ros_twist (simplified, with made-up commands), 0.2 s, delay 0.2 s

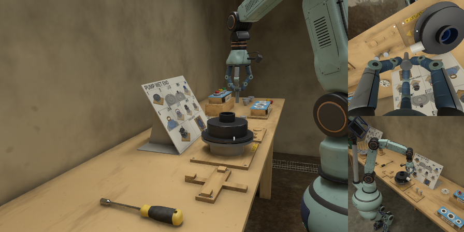R 303 -266 232, 1 -1 -100, 81 58 0, 22, tips 0 -18 145, 16 10 145, -17 10 145. Base. Camera 86 792 372, 42 -88 -23, -91 -42 -4

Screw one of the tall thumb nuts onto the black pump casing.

twist: {linear: {x: -0.039, y: 0.242, z: 0.002}, angular: {x: 0.00, y: 0.02, z: 1.42}}
gripper: {position: 0.007}
thumb: {thumb_x: 0.000, thumb_y: 0.000, thumb_z: 0.000}
index: {index_x: 0.000, index_y: 0.000, index_z: 0.000}
middle: {middle_x: 0.000, middle_y: 0.000, middle_z: 0.000}
cmd_vel: {linear: {x: 0.000, y: 0.000}, angular: {z: 0.00}}
